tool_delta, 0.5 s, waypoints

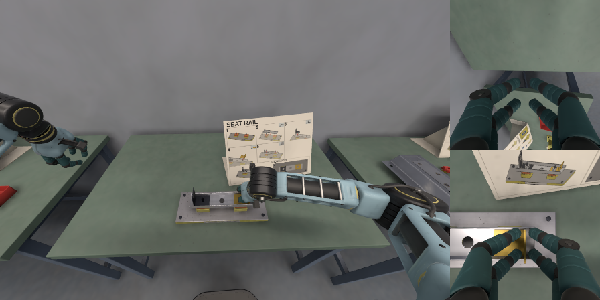R 95 525 303, -1 93 37, 100 0 4, 10, tips 18 -13 130, 19 13 131, -19 13 131, -19 -13 131. L -501 359 351, -24 92 31, -14 29 -95, 12, tips 19 14 131, 19 -14 131, -19 -14 131, -19 14 131. Base. Camera 1470, 0 68 73, 100 0 0

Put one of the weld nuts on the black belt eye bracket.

R524578481504501508519t500490501i500509500m500510500r500490500 L500500500500500500501t500500500i500500500m500500500r500500500 B500500500
